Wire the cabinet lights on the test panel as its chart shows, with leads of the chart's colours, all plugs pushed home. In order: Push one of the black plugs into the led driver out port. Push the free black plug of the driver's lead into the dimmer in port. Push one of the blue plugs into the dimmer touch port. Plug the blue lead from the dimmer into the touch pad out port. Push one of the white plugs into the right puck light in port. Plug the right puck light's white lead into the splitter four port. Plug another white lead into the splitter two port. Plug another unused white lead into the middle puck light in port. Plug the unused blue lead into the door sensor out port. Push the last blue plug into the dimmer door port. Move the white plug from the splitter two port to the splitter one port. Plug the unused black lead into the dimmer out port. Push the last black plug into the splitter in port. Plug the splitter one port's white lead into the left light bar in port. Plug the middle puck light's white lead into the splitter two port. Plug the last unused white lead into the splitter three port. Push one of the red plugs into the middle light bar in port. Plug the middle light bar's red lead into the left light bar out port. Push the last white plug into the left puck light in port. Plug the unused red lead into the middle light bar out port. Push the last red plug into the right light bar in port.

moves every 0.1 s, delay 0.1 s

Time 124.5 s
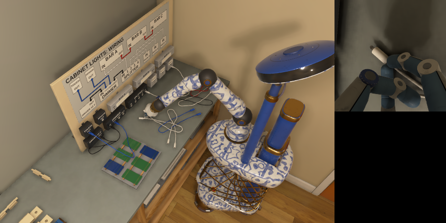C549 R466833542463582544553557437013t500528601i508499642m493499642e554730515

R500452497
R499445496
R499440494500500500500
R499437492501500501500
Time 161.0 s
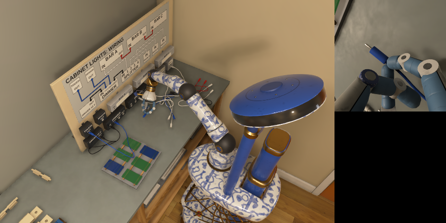C549 R465824534479582446530557576012t500528600i506500642m493500642e527750507

R499498495500499500500
R499498495
R498498494500499500500
R498498494500499500500
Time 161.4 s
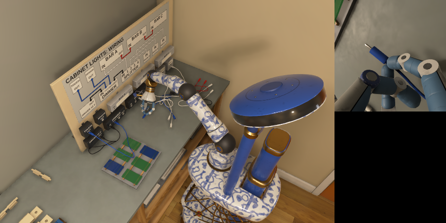C549 R465824532480582446529557577012t500528600i506500642m493500642e527749506

R498498495500499500500
R498498495500499500500
R498498494500499500500
R499498494500499500500
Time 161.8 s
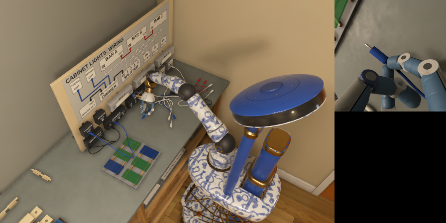C549 R464823530481582446528557577012t500528600i506500642m493500642e527748504

R499498495500499500500
R498498495
R498498494
R498498494
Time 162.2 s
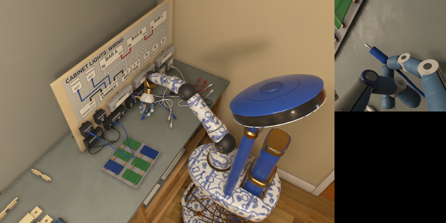C549 R463822528481582446527557577012t500528600i506500642m493500642e526746503

R498498494
R498498494500499500500
R499498494
R499498495
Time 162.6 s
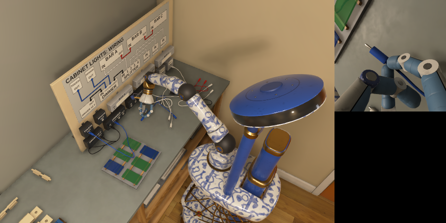C549 R462821525481582446526557578012t500528600i506500642m493500642e526745502

R498499495
R498499495
R498498494
R498498494
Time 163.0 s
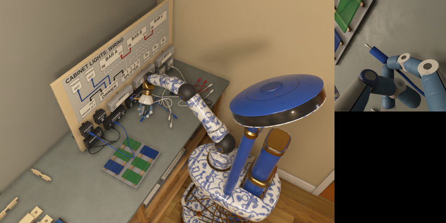C549 R461821523481582446527557578012t500528600i506500642m493500642e526744501

R498498494
R499498495
R499498495
R498498494500499500500
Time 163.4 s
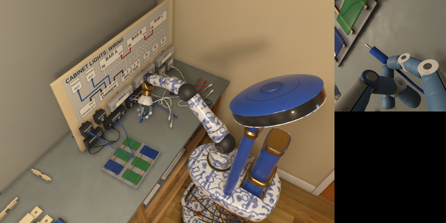C549 R461820521481582446526557578012t500528600i506500642m493500642e526743499

R498499494
R499499495
R499498495
R498498494
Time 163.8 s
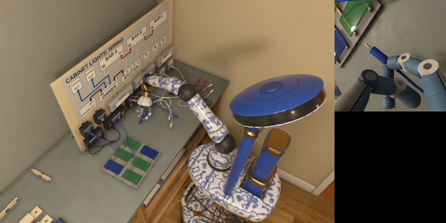C549 R460820518482582446526557578012t500528600i506500642m493500642e526742498

R498498494
R498499495
R498499495
R498499494
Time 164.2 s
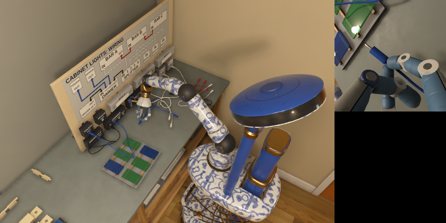C549 R459819516482582446526557578012t500528600i506500642m493500642e526741497

R499498494
R499498494
R499498495
R498498495
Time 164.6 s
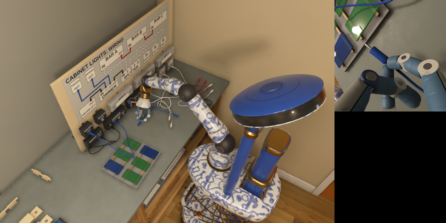C549 R458819513482582446526557578012t500528600i506500642m493500642e526740495

R498498495
R498499494
R498499494
R499499494
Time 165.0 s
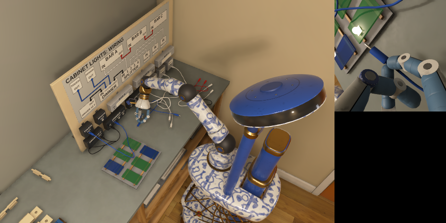C549 R457818511482582446526557578012t500528600i506500642m493500642e526739494

R499498495
R498498495
R498499495
R499499494
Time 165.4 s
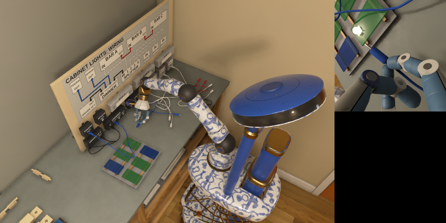C549 R457818509482582446526557578012t500528600i506500642m493500642e526738493

R499498494
R498498494
R498499495
R498499495
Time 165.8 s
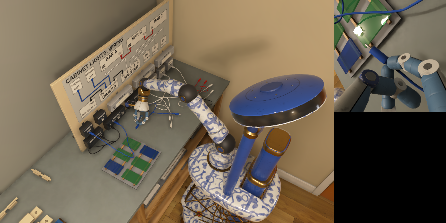C549 R456817507482582446526557578012t500528600i506500642m493500642e526737492

R498498494
R498498494
R499499494
R499499495
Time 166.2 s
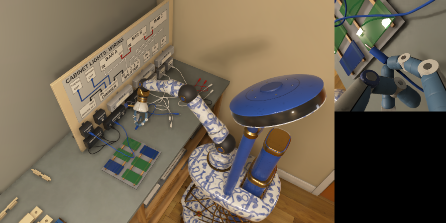C549 R455817504482582446526557578012t500528600i506500642m493500642e526736490

R498498495
R498498494
R498499494
R499499494
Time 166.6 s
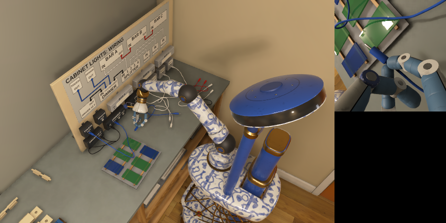C549 R454816502482582446526557578012t500528600i506500642m493500642e526736489

R498499495
R498498495
R498499495
R499499494
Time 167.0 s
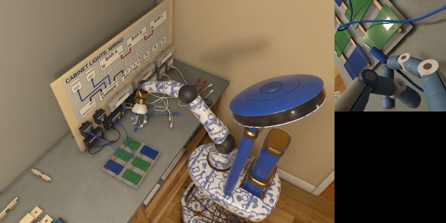C549 R454816500482582446526557578012t500528600i506500642m493500642e526735488

R499499494
R499499494
R498499495
R498498495
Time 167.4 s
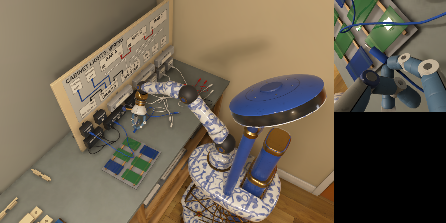C549 R453816497482582446526557578012t500528600i506500642m493500642e526734487

R499498496
hold
hold
hold
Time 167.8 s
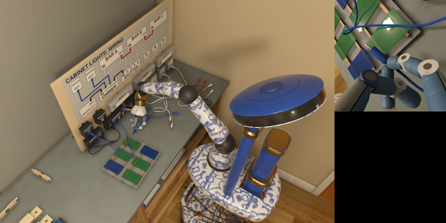C549 R453815496482582446526557578012t500528600i506500642m493500642e526734487

R500498499500501500500
R502486496500503501500
R506472492499506503500
R509460489499508504500
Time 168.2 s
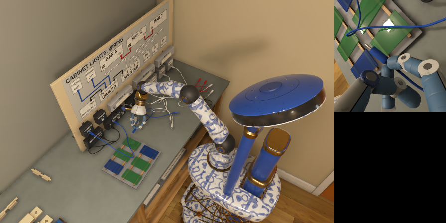C549 R453810495477581446528558576012t500528600i507500642m493500642e530730484

R510453487498509505500
R510450486498510505500
R511449485497510505500
R511448485496510506500
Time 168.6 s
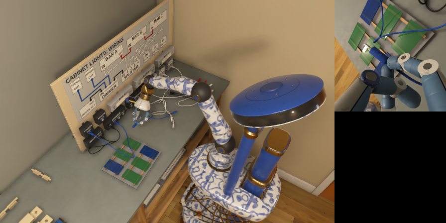C549 R457789489463578449534562570012t500528600i507500642m493500642e544718475

R511448486496510506500
R511448486496509506500
R510448485496509506500
R510449485495509505500
